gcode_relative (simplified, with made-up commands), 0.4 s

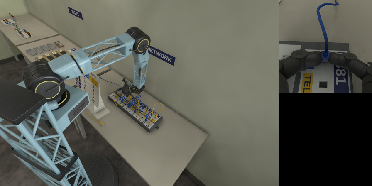R 680 -3 63, 23 77 -60, 95 -32 -4, 8, tips 0 -17 156, 30 104 173, 0 14 159, -30 95 176. Base. Camera -250 -558 1050, 68 26 -69, 41 -91 6

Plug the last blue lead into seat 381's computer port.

G91 G1 X0.2 Y-1.4 Z-1.7 A0.0 B0.0 C0.0 S0.0
